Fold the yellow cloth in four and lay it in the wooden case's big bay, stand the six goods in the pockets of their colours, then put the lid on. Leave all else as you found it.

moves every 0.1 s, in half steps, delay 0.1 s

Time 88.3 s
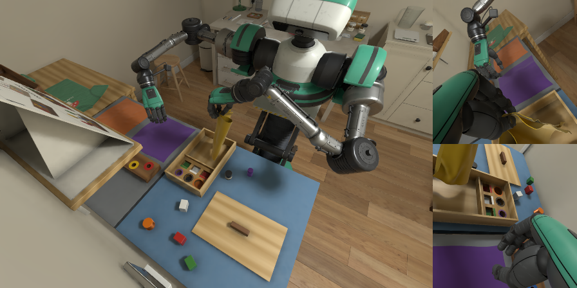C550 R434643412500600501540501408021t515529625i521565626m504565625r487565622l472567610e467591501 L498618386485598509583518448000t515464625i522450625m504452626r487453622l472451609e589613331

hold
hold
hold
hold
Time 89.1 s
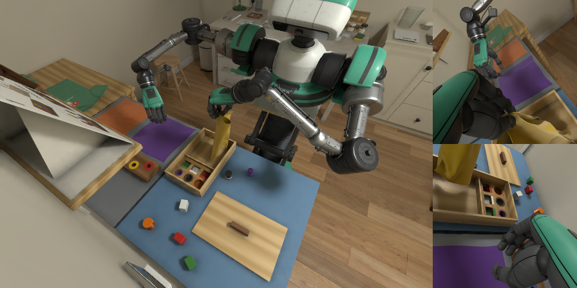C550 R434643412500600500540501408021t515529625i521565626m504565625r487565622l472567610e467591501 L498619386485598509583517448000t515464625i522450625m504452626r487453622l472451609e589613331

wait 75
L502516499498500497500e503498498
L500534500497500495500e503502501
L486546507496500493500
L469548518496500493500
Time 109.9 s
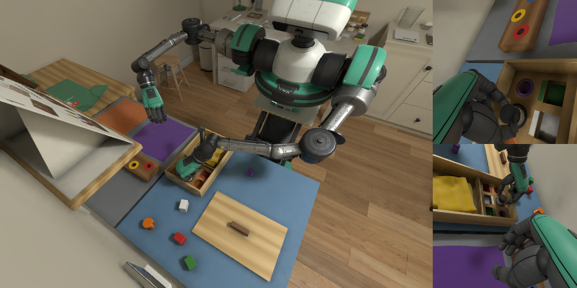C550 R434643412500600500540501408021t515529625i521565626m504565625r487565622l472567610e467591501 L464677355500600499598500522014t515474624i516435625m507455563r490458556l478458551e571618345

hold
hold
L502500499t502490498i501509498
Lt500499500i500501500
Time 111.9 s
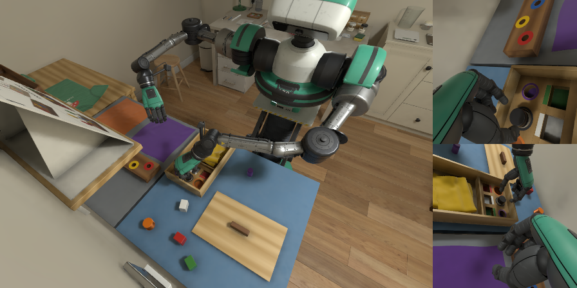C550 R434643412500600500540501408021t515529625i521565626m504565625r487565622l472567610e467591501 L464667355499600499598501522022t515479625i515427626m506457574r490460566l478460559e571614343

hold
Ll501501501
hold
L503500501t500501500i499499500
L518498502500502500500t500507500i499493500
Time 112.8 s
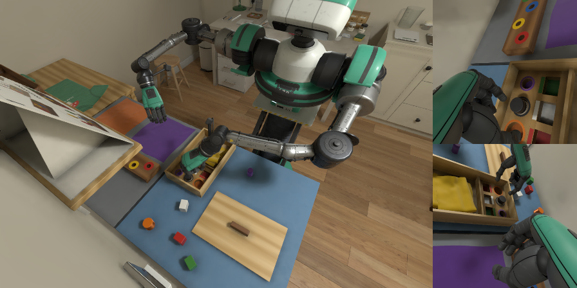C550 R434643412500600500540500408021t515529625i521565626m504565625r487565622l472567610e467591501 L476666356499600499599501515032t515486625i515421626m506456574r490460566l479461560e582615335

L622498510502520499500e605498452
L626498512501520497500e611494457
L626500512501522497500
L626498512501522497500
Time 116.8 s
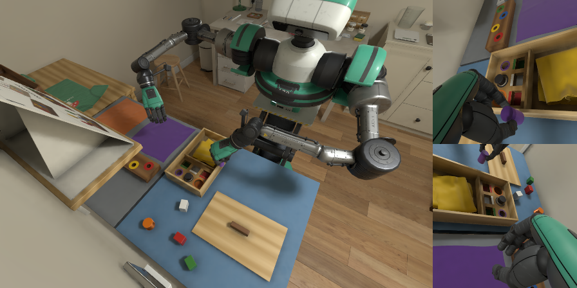C550 R434643412500600501540501408021t515529625i521565626m504565625r487565622l472567610e467591501 L492658362501600501600499503009t515471624i515438625m506455563r490457556l478459551e594611329

L370500500499480503500
L370500500499480503500
L374504502498482501500
L380510501497482502500
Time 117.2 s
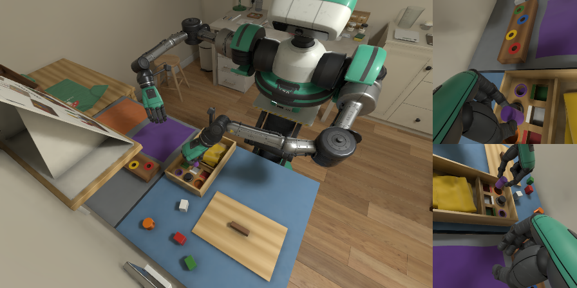C550 R434643412500600501540501408021t515529625i521565626m504565625r487565622l472567610e467591501 L466659362502600501599498516009t515471624i515438625m506455563r490457556l478459551e571610341

L406524500498486504500
L447546499498492504500
L479558497
L495552496
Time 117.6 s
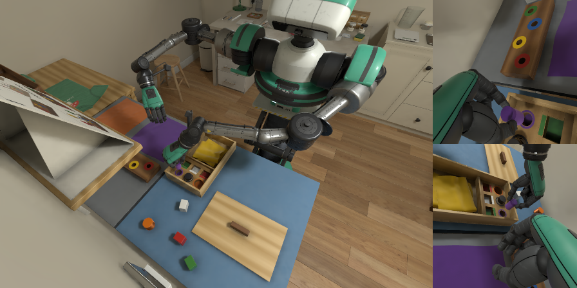C550 R434643412500600500540501408021t515529625i521565626m504565625r487565622l472567610e467591501 L453666362501600501598499522009t515471624i515438625m506455563r490457556l478459551e560611354

L501536497
hold
hold
hold
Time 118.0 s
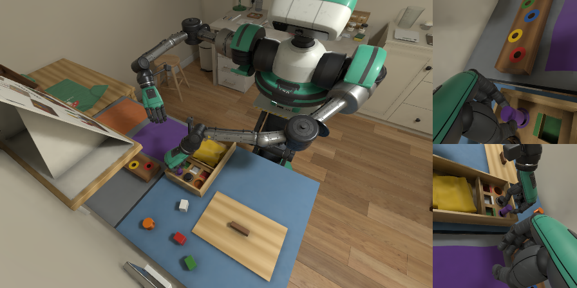C550 R434643412500600500540501408021t515529625i521565626m504565625r487565622l472567610e467591501 L453671362500600500598500522009t515471624i515438625m506455563r490457556l478459551e560614355

hold
L500502500
L500504500498500501500
L498508501
L498510501
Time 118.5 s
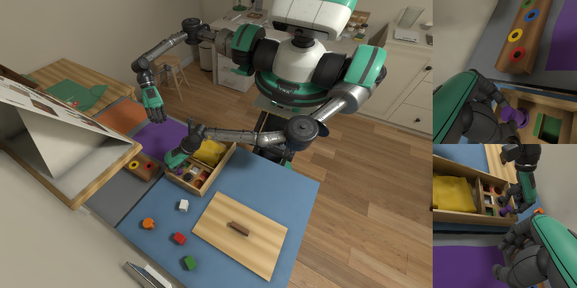C550 R434643412500600500540501408021t515529625i521565626m504565625r487565622l472567610e467591501 L453672362500600499598500522009t515471624i515438625m506455563r490457556l478459551e560614355

L500512500
L501510502
L502510499
L500512500
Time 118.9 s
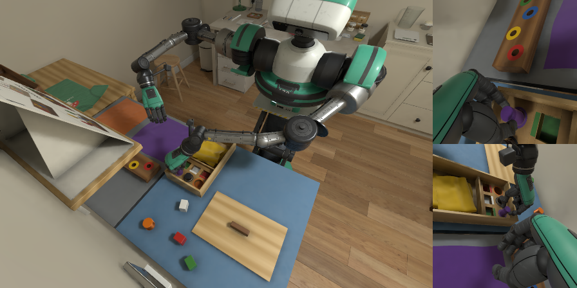C550 R434643412500600500540501408021t515529625i521565626m504565625r487565622l472567610e467591501 L453674362500600499598501522009t515471624i515438625m506455563r490457556l478459551e560615356

L500512500
L501512502
L502508499e499498498
Le499496498
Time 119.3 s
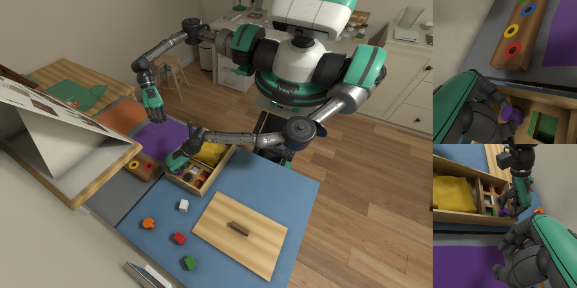C550 R434643412500600500540501408021t515529625i521565626m504565625r487565622l472567610e467591501 L453677362500600499598500522009t515471624i515438625m506455563r490457556l478459551e560616356

hold
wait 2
Lt501491498i501509498
L500500500t499500500i500501500
Lt500501500i500499500
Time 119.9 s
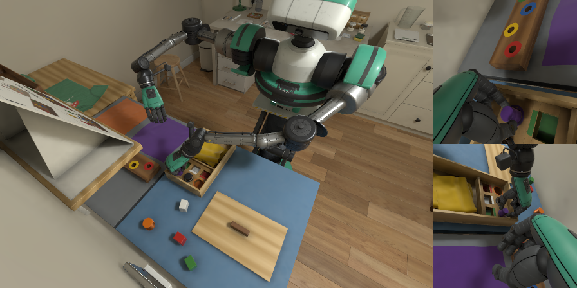C550 R434643412500600500540501408021t515529625i521565626m504565625r487565622l472567610e467591501 L453677362500600499598500522010t515471624i515437626m506455563r490457556l478459551e560616356

Lt500502500i500499500
Lt500502500i500498500
Lt500502500i500498500
Lt500503500i500495500m500501504r500502504l500500502
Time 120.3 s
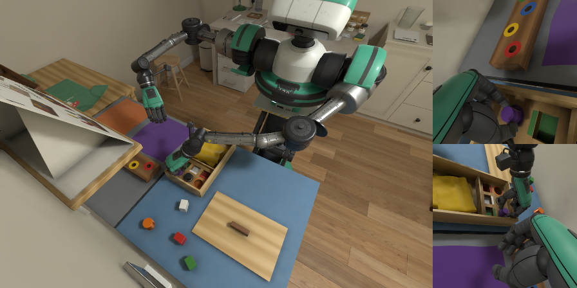C550 R434643412500600500540501408021t515529625i521565626m504565625r487565622l472567610e467591501 L453677362500600499598501522014t515474624i515435626m506455563r490457556l478459551e560616356

Lr500501503l500501503
Lm500501508r500502507l501502506
Lm500500505r500500504
L500492500m500499504r500500504l500500503
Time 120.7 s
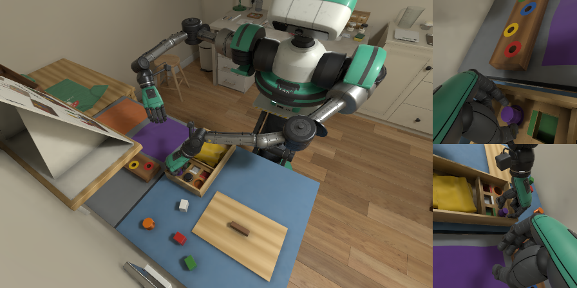C550 R434643412500600500540501408021t515529625i521565626m504565625r487565622l472567610e467591501 L453677362500600499598501522018t515476624i515430626m506457569r490459561l479460556e560616356

L500478500t501500500m500500502r500500502l500500502
L500460500m500500502r500500502l500500502
L501444502m500500502
L501448502m500500502r500501501
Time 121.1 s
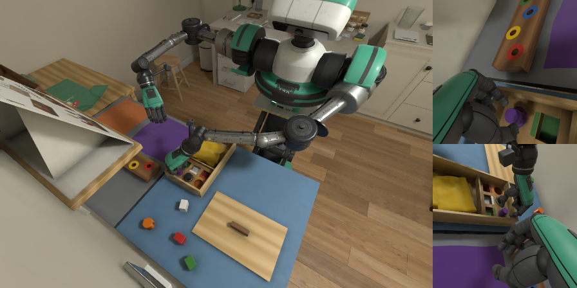C550 R434643412500600500540501408021t515529625i521565626m504565625r487565622l472567610e467591501 L453672362500600499598501522018t515476624i515430626m507456572r490459564l478461559e560613354

L500470500r500501501
hold
L500500500
Lr500500501
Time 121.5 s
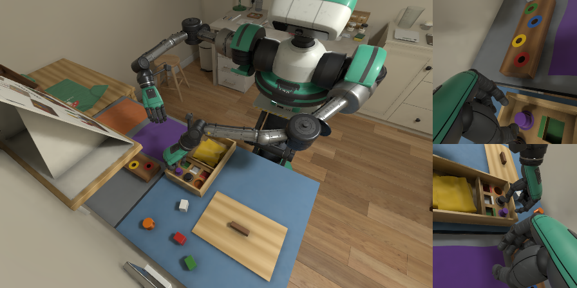C550 R434643412500600500540501408021t515529625i521565626m504565625r487565622l472567610e467591501 L452666362500600499598501522018t515476624i515430626m507457574r490460566l478461559e560612354

hold
Rt500496501i500506501m500496498r500499499
Rt500484502i498519502m501485486r501489493l502495498
Rt500470501i496530501m502478467r502475473l505480487
Rt501466498i495532497m502483460r502477458l507471468
Rt500475496i496521495m501494469r501489459l505479459
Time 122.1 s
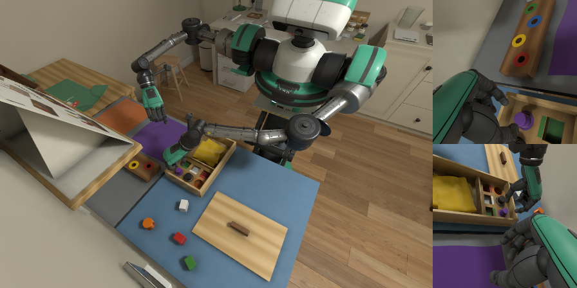C550 R434643412500600500540501408046t515507627i518591628m505545600r489545603l476552601e467591501 L453666362500600499598501522018t515476624i515430626m507457574r490460566l478461559e560612354

Ri498510497r500500476l501493466
Rm500500495r500501488
Rm500501496l500501494
hold
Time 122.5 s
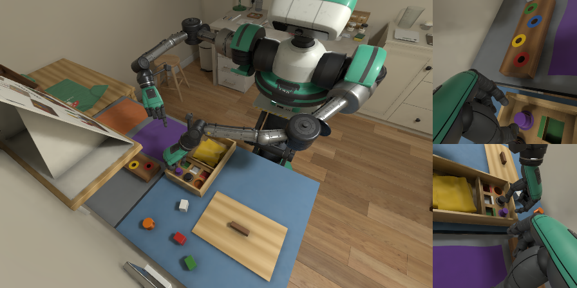C550 R434643412500600500540501408070t515488623i515605624m506542578r490540569l478539561e467591501 L453666362500600499598501522018t515476624i515430626m507457574r490460566l478461559e560612354

R501500497t501507501i500497501r500500498l500500499 L500496500
R506504484500504500500t501513501i500491501 L500480500
R512508463500508500500t500515501i499488501 L506462498
R522514435500512500500t500513500i500488500l501500500 L534452487500498500500e531478456
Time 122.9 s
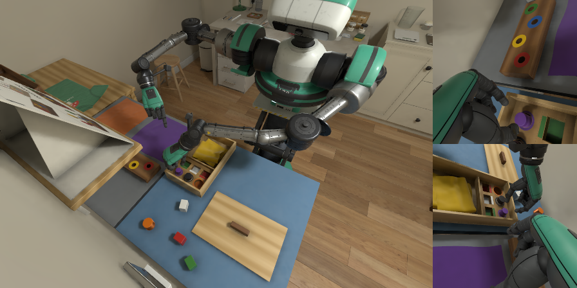C550 R435644410500600500538500408058t516498624i515598626m506544575r490540566l478539560e466591500 L452664362500600499598501522018t515476624i515430626m507457574r490460566l478461559e561610353

R529520413500516500500t500506500i500490500 L567454470500496500500
R534524396500518500500t500504500i500495500 L597470455500494500500
R537526386499520503500t500504500 L613486449502494499500
R538526381499522503500t500509500i500495500m500500498r500500498l500500498 L621494448502494499500e610504424
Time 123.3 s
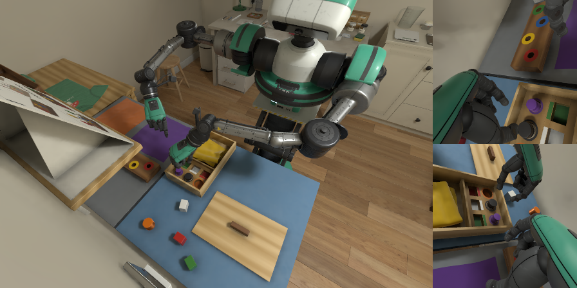C550 R440648392501600501528501404043t515507624i515587625m506544575r490540566l479539560e459593489 L467656356499600499597502525018t515476624i515430626m507457574r490460566l478461559e576609337

R538526381498524501500t500502500i500498500m500500499r501500500l500500499 L623496450502494499500e614498436
R538526381498524501500t500498500l500500501 L624496448501492497500e617496448
R538526381497522502500m500500501r500500501l500500501 L623496447502492496500e619496459
R539528382497522502500i500501500 L623496447501494497500e621496469
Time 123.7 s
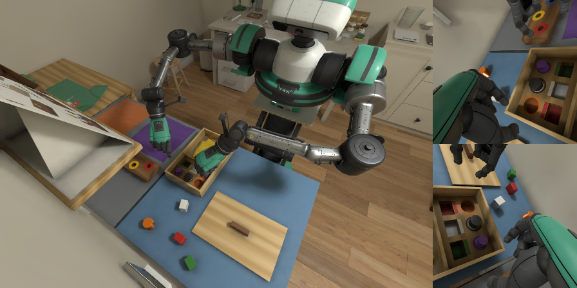C550 R448654368501600501512501401039t515510624i515584625m506544574r491540566l479539560e452597471 L491655346498600499595502530018t515476624i515430626m507457574r490460566l478461559e600609326

R537528382498522501500 L623496447501494497500e624492480
R535526380499522503500 L621494448501494497500e629488491
R538528384499522503500 L623496447503494498500e629486503
R534524393498522504500 L623496447502494499500e630484514
